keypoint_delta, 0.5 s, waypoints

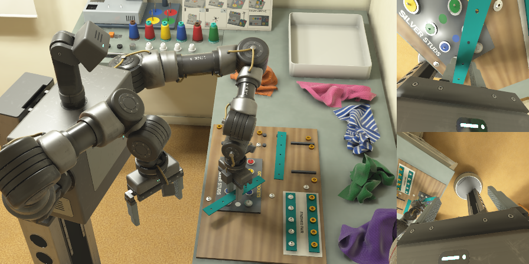R -122 996 878, 0 100 0, -77 0 -64, 110. L 77 1380 1268, 0 100 0, 61 0 -79, 32. Base. Camera 1452, -2 66 75, 100 3 0

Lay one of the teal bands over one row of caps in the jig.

R500500500 L492501562510499517491499482 B500500500
